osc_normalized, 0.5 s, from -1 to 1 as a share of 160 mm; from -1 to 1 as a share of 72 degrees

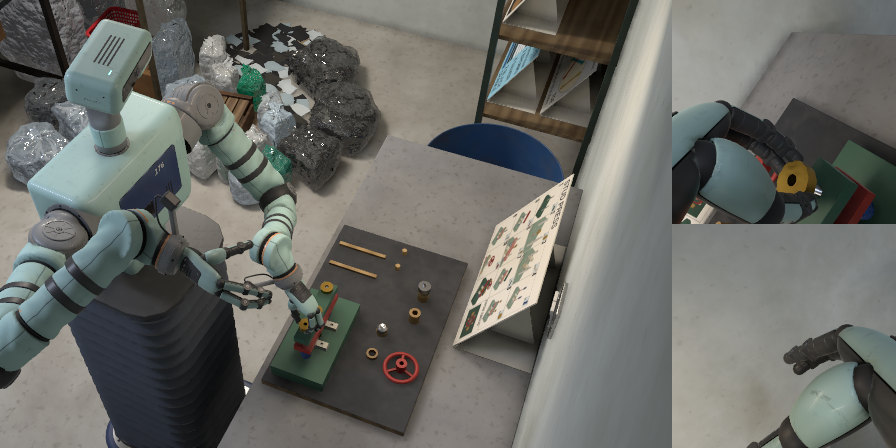R 465 -221 661, 65 71 -28, 71 -69 -9, 81, tips 13 -10 103, 18 89 104, 3 90 105. L 419 7 182, 0 0 -100, -98 18 0, 22, tips 13 -21 104, 21 -54 106, 6 -56 105. Base. Camera 892 -830 1608, -29 60 -75, 90 44 1

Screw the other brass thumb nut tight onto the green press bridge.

[-0.002, -0.001, 0.001, 0.000, 0.000, 0.000, -1.00, 0.000, 0.000, 0.000, 0.000, 0.000, 0.000, 0.000, 0.000, 0.000, -0.005, 0.004, -0.031, 0.000, -0.010, 0.000, 0.83, 0.000, 0.000, 0.000, 0.000, 0.000, 0.000, 0.000, 0.000, 0.000, 0.000, 0.000, 0.000]
